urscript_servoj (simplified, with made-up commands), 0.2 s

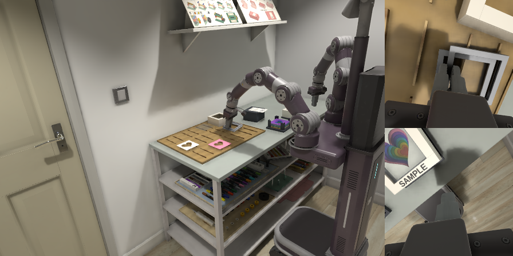R joints 43 -12 26 121 3 39 -16, 270 -373 914, 9 -5 -99, -48 -88 -1, 0. L joints -7 39 14 75 3 35 10, 599 117 834, 27 -6 -96, 7 -99 8, 8. Torso joints 581. Base. Camera -434 1260 1445, 72 -58 -37, -65 -75 -8
right: servoj([0.7439, -0.2054, 0.4536, 2.1119, 0.0485, 0.6805, -0.2784])
right: rq_move(255)
left: servoj([-0.1208, 0.6856, 0.2516, 1.3102, 0.0466, 0.6188, 0.1710])
left: rq_move(232)
set_torso([0.581])
set_base([0.000, 0.000, 0.0000])

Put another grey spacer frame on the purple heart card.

left: servoj([-0.1216, 0.6798, 0.2492, 1.3113, 0.0459, 0.6247, 0.1726])
left: rq_move(235)
